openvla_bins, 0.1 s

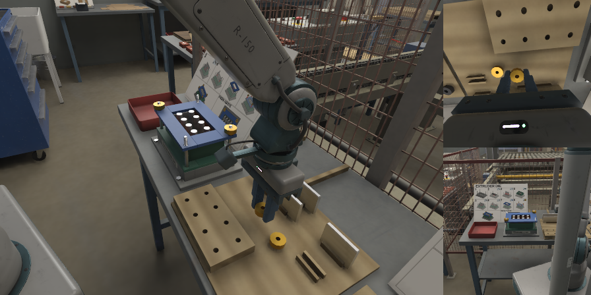R 78 116 500, -4 82 57, -47 -52 71, 27. Base. Camera 427, 3 -82 -57

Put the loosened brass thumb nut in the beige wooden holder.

128 132 131 128 128 128 42 128 128 128
